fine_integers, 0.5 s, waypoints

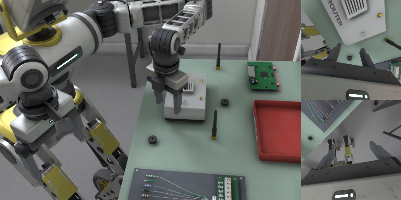R 301 -221 213, 0 0 -100, 0 -100 0, 110. L 333 136 78, 0 -1 -100, 99 -17 1, 58. Base. Camera 733 -459 725, -46 60 -66, 82 56 -7
30107,-22096,21259,-31403,8,7,11000,33314,13630,7773,23994,20168,-11,5845,0,0,0

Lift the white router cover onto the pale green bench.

30103,-22104,21262,-31410,10,4,11000,33271,23317,9852,30116,8924,16,5845,2,-7,-4
